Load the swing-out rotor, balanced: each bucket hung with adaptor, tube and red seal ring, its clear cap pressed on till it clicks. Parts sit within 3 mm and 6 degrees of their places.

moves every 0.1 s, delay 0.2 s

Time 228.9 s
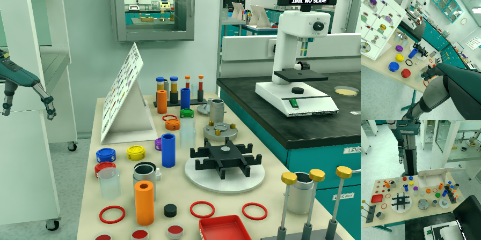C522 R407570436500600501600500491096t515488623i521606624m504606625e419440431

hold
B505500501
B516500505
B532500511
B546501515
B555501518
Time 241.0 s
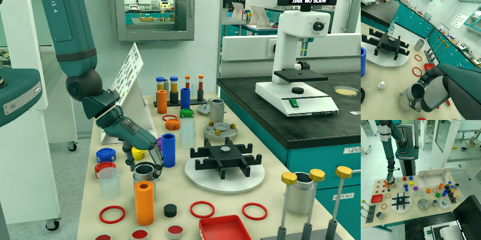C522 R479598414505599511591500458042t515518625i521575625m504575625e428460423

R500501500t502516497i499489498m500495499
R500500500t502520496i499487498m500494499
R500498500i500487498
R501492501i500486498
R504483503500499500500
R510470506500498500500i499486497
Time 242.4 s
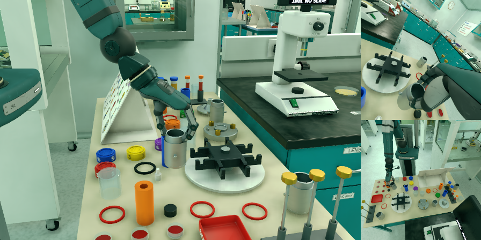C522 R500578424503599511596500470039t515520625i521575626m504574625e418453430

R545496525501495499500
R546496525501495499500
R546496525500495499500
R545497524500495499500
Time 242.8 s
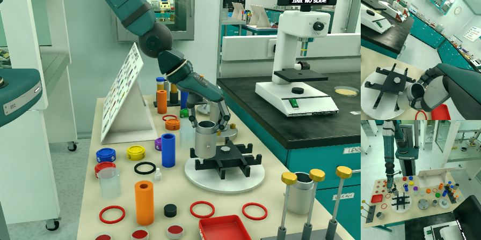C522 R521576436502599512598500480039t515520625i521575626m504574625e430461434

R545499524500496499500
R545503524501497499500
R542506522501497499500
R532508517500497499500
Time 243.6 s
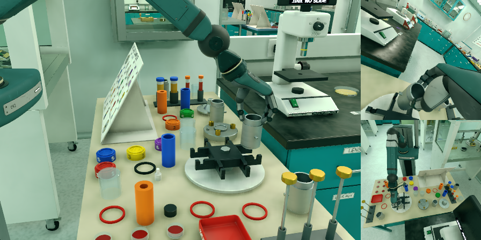C522 R550579450502599512599500489039t515520625i521575626m504574625e446478440

hold
hold
R500502499
R500504499
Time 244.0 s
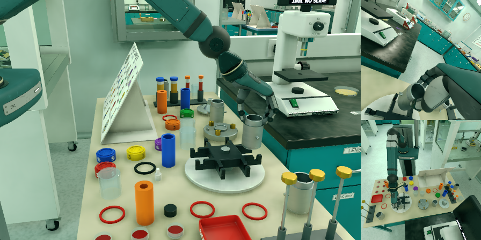C522 R550579451502599512599499488039t514520624i521574626m504574625e447478440

R500508499
R500509500499499500500t503519496
R499512500
R499514500500500500500
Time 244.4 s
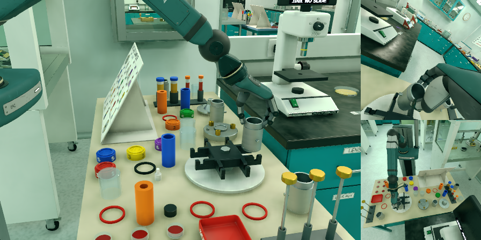C522 R550582450502599512599499488039t514520624i521574626m504574625e447479440

R499516500
R500516500
R500515500
R500513499
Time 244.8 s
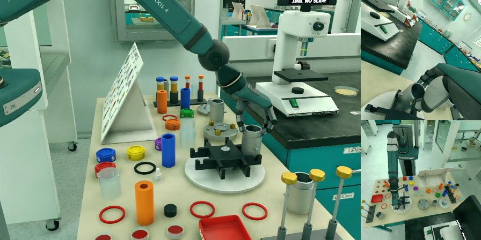C522 R550588450502599512599499489039t515519624i521574626m504574625e449482440

R500510499
R500508500
R500505500
R499503500
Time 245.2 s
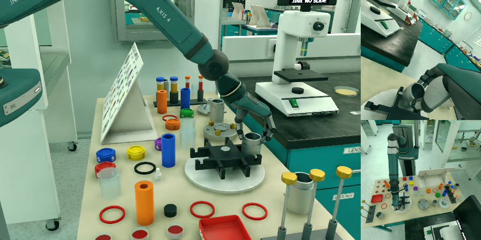C522 R550593450502599512599499489039t515519624i521575626m504573625e451486440

R499501500
hold
hold
R500501501t500510498i500493499m500497499
Rt501500500i500499500m500499500
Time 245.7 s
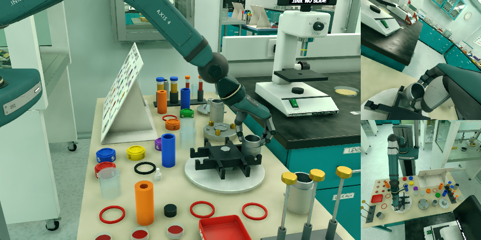C522 R550594450502599512599499489039t516519624i521575626m504573625e452487440

Rt500498500i500502500m500502500
R500499499t500496500i500504500m500505500
R500493498t499491500i500510500m500512500
R502486494t499489500i500511500m500512500
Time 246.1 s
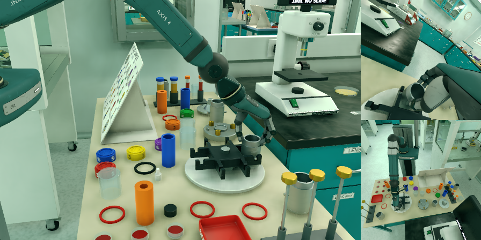C522 R550595450502599512599499489042t516517624i521576626m504574625e452487440

R508484482498501500500t499492500i500507500m500508500
R515486469497502501500
R520493459497502501500
R522499453496502500500
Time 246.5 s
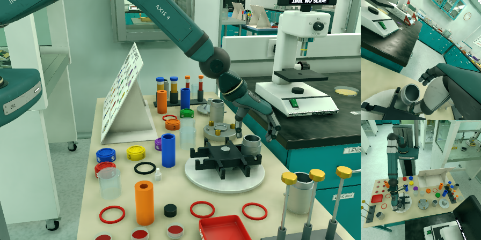C522 R552589445502599510599499488064t515507624i521587626m504586625e451486437

R522503451496502500500t500501500
R523503450496502500500
R523504450496502501500
R521504452496502501500
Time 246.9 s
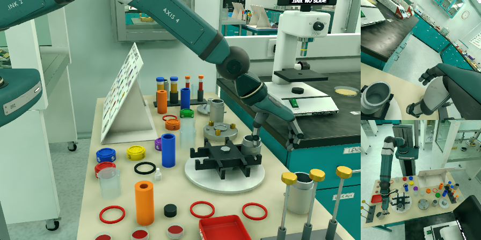C522 R560589429501600506599500485065t515507624i521587626m504586625e454492432

R516504462497501500500
R510502475
R505501487499500499500
hold
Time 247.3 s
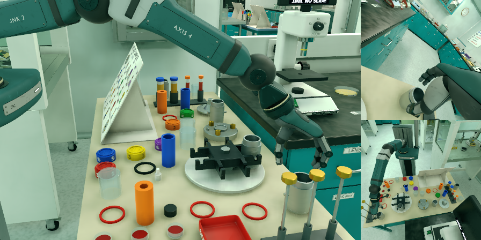C522 R568591410500600501599501483064t515508624i521587626m504586625e458505424

hold
R500500499500500500500
hold
R500500500
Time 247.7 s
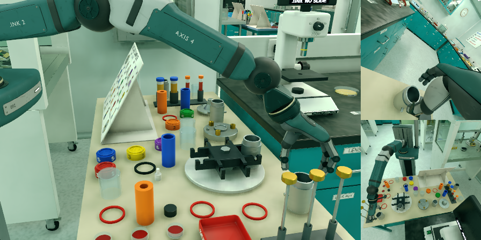C522 R570591407500600500599500483064t515508624i521587626m504586625e459508423

hold
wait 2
R500499500
hold
hold
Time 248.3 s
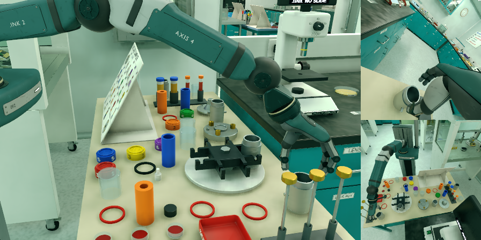C522 R570591407500600500599500483064t515508624i521587626m504586625e459508423

hold
R500504501
R500509501
R501512501
R501511500t500505500i500496500m500495500
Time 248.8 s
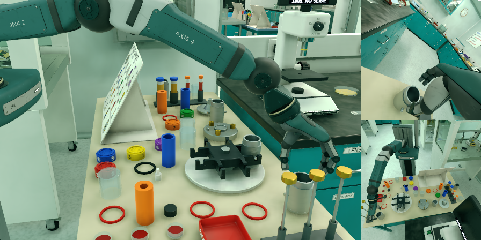C522 R570592407500600500599500483064t515508624i521587626m504586625e459508423

R500510500
R500508500t500505500m500495500
R500506500t500504500i500496500m500496500
R500504500t500501500i500499500m500499500
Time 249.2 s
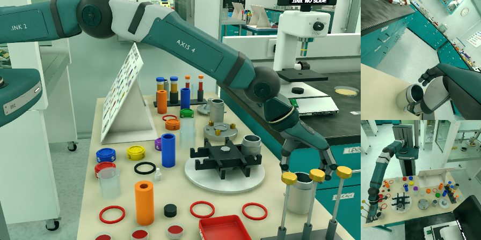C522 R570596407500600500599500483056t515511624i521583626m504582625e460511423

Rt500503500i500498500m500499500
Rt500501500m500499500
Rt500503500i500497500m500498500
Rt500504500i500495500m500495500
Rt500504500i500495500m500495500
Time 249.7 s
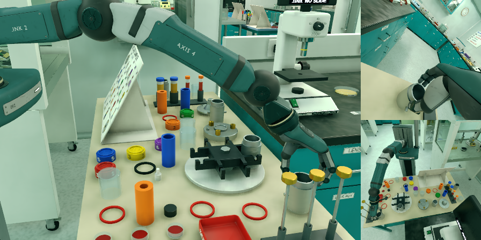C522 R570598407500600500599500483051t515515624i521581626m504580625e460512422

Rt500504500i500494500m500495500
Rt500499500i500494500m500499500
Ri500498500
Rt500504499i500497499m500498499
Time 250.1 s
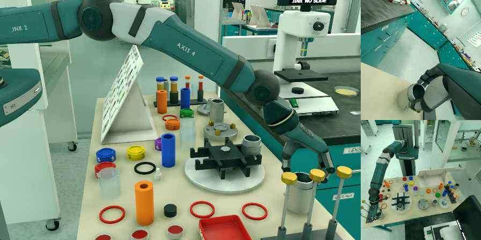C522 R570597407500600500599500483043t515517624i521576626m504576626e460512423

Rt500506499i500498499
hold
R500500501497496500500
R500500501495493501500
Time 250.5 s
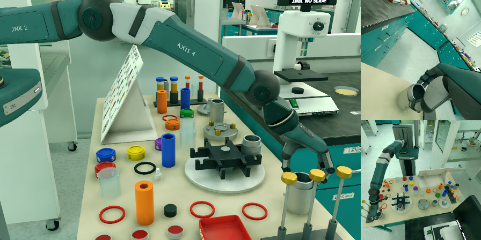C522 R570598407500600500599500483042t515517624i521574625m504575625e460512423

R500500501496494501500
hold
hold
Rt500506500i500496500m501497500
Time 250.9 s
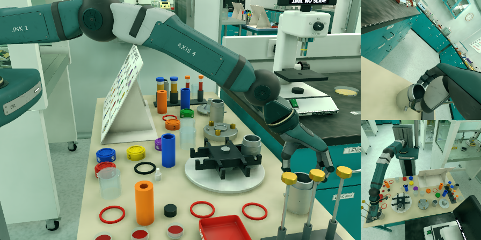C522 R570598407499600495599500490041t515518624i521574625m504575625e460513423

R500500500t501511499i499493499m501496499
Rt501518497i499489498m501493499
R500499500t501519496i499489497m500493498
R499492500t501516497i500490498
R497484501t501513498i500492499m500494499
R492471505t501514498i500491499
R487461509t501516497i499490498
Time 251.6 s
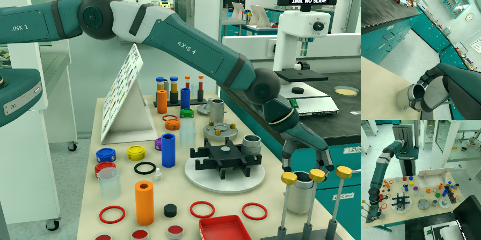C522 R570596407499600495599500490039t516519624i521573625m504574625e460512423

R482459512500499500500t501518496i499489497m500493498
R478464514500499500500t501519496i499488497
R471476519500498500500
R465487522501498501500m501493498
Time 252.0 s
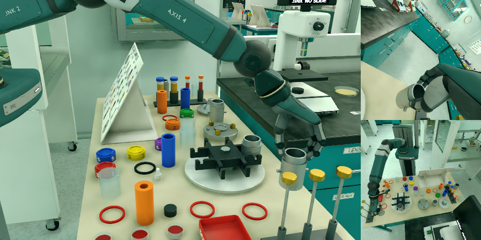C522 R564582411500600495600499491039t516519624i521572625m504574626e456496425

R461494525501498501500
R460497526501497501500
R461500526501497501500
R464503524501497501500
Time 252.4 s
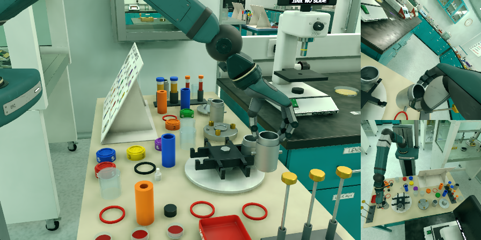C522 R549576420501600496600499494039t516519624i521572625m504574625e447479428

R473505518
R484506511
R493504505500499500500
hold
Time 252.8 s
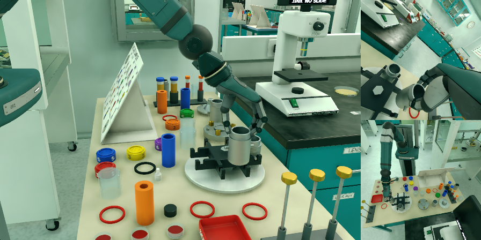C522 R536578429500600497600500497039t516519624i521572625m504574625e439470432

R500499501
R500499501500500501500
hold
hold
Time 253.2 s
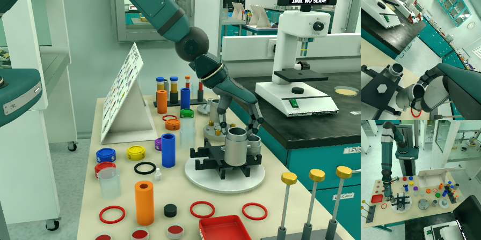C522 R535579430500600496600500498039t516519624i521572625m504574625e439469433

R500502500499499500500
R499505500499498500500
R499508500499498500500
R500510500
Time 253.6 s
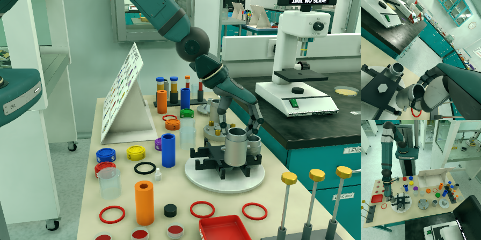C522 R535580430500600496600500499039t516519624i521572625m504574625e439469433

R500512500
R500513500
R499515500
R500516499
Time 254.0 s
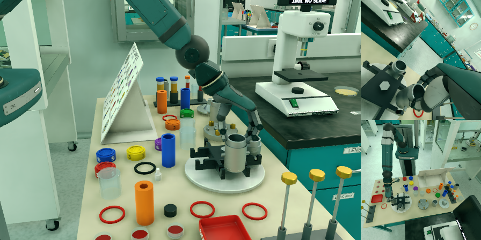C522 R535584430500600495600500500039t516519624i521572625m504574625e441472433

R500515499
R500513500
R500510500
R499508500
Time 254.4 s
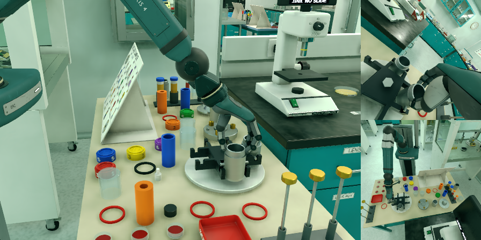C522 R535591430500600495600500500039t516519624i521572625m504574625e444475433

R500505500
R500503500
hold
hold
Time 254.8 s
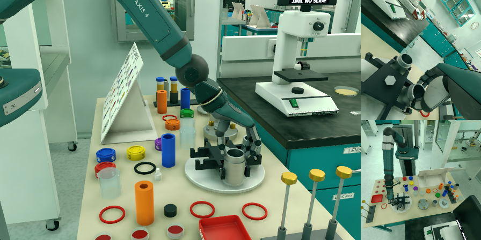C522 R535594430500600495600500500039t516519624i521572625m504574625e446477433

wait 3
R499500499
hold
R499500499500500500500
R500500499
hold
R500501499t500515497i500492498m500494498
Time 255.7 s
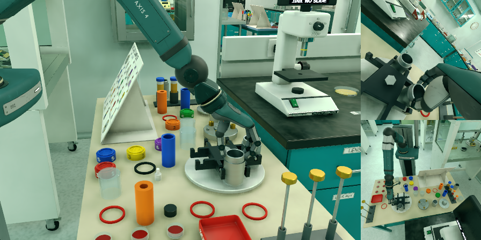C522 R535594430500600495600500500039t516519624i521572625m504574625e446477432

Rt500505500i500497500m500498500
Rt500499500i500501500m500501500
Rt500497500i500503500m500503500
R499500499t500495500i500505500m500505500
R499494500t500488500i499514500m500513500
R497486502t500490500i499514500m500510500
R489481507500499500500t500494500i499508500
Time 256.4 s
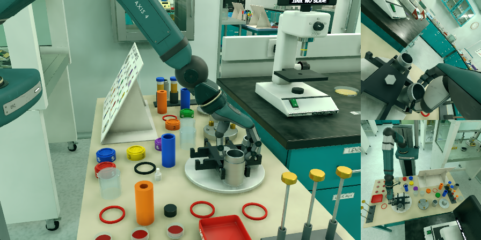C522 R535594430500600495600500500048t515515625i522577625m504578626e446478432

R479481513t500503500i500500499m500499500
R468488519501498500500t500509500i500494500m500496500
R462496523501498500500t500504500i500496500m500495500
R459501526501497500500t500503499i500497500m500498499
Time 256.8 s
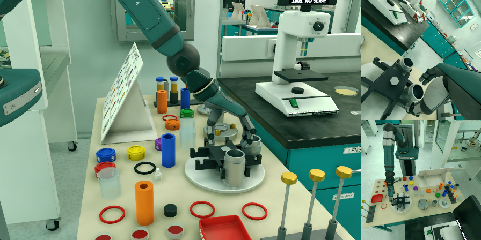C522 R529587433500600495600500502062t515509625i521586625m504586626e441471434

R459502527502497500500t500509499i500493500m500496499
R459502527502496501500t500502500i500497500m500499500
R459503526501496501500t500498500i501500500
R459503526501496501500i500502500
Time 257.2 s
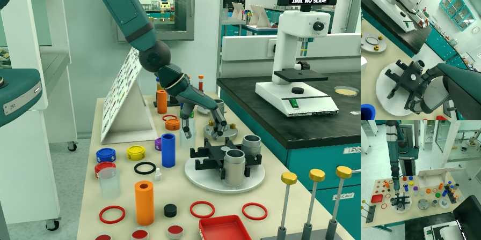C522 R512587444501600497600499506049t516517624i521580625m504581625e433464438

R461503525502496501500
R470503520501496501500
R480503514
R490501508
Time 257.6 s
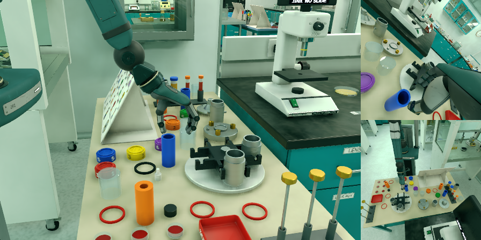C522 R496589453501600499599499512053t515513624i521581625m504581625e427459442

hold
R499500501500500500500
hold
hold
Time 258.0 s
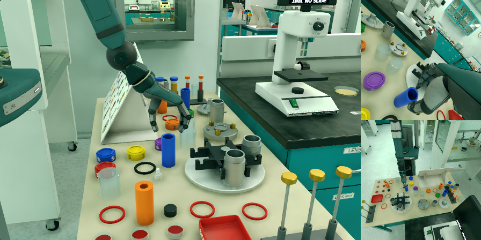C522 R492589456500600500599500514053t515513624i521581625m504581625e425457443

R500504501
R501509502
R501512501
R500512500t500506500i500495500m500495500
R500510500500500500500
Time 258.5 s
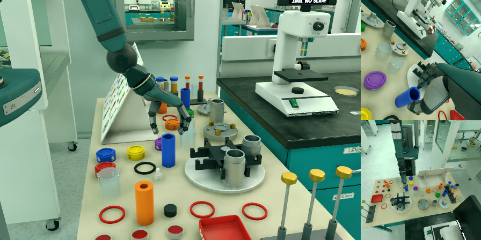C522 R492591457500600500599500514053t515513624i521581625m504581625e427459444

R500508500i500495500m500495500
R500506500t500504500i500495500m500495500
R500503500t500503500i500495500m500495500
Rt500503500i500495500m500495500
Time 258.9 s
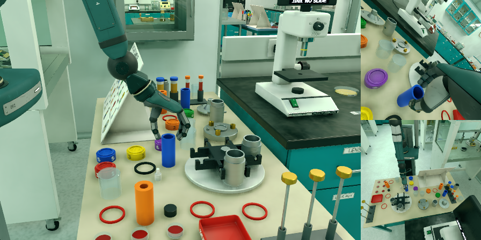C522 R492596457500600500599500514043t516518624i521576625m504576625e430461444

Rt500503500i500495500m500495500
Rt500499500i500495500m500495500
Ri500501500m500495500
R500499500t500504499i500498499m500500499
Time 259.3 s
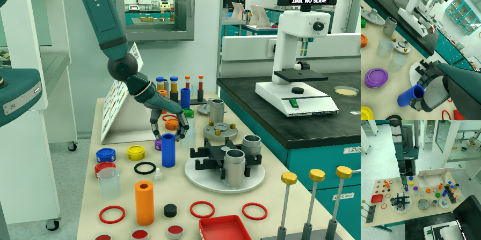C522 R492596457500600500599500514036t515520624i521571626m504570626e431462444

R502492499t500511498i500496499m500500499
R505483497t500512498i500494499m500499499
R510469493500502500500t500508499i500495499
R516459489500503500500t501508499i500494499m500497499
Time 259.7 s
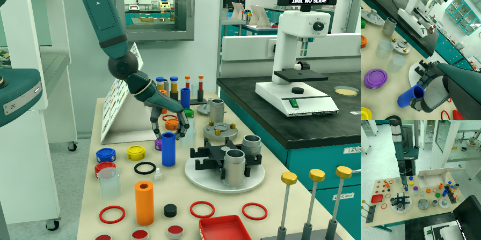C522 R493593456500600500599500514034t515521624i521570625m504570625e428460444

R524459485500504500500t501509499i500493499
R531465480500505500500
R538474475500506500500
R542481472500506500500
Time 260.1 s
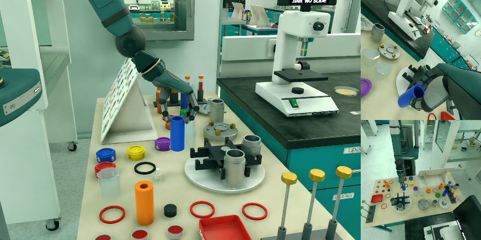C522 R500579452501600500600500509033t515521624i522570626m504570625e421455441

R544484471500506500500
R545485470500506499500
R544489470500505499500t501510498i499493498m500496499
R543493471500505499500t501512498i499492498
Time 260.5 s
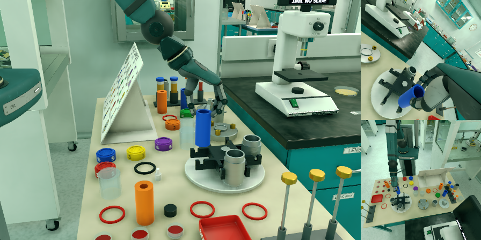C522 R518570441500600500600500500033t515521624i522569626m504570625e424457437

R534497477500504499500
R522500485
R510500492
hold
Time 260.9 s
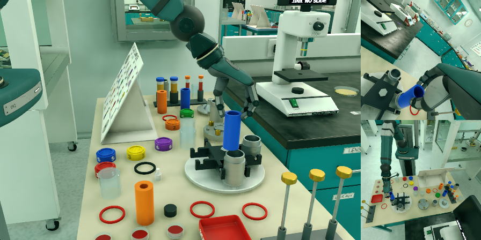C522 R534568431500600500600500494033t515521624i521569625m504569625e432463434

R500500499
R500500499500500500500
hold
R500500500
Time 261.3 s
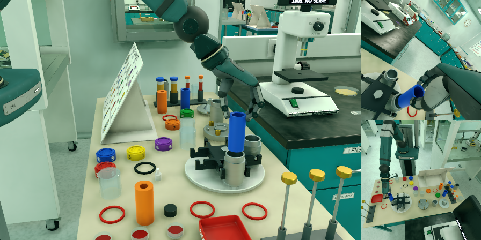C522 R535568429501600499600499494033t515521624i521569625m504569625e434464433

hold
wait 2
R499500502
R499501504
R499502504500499500500
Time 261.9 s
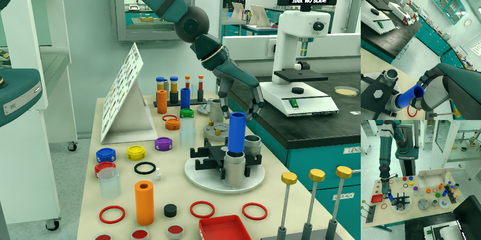C522 R535568429501600499600499494033t515521624i521569625m504569625e434465433

R500504502
R500507501
R500508500
R500508500
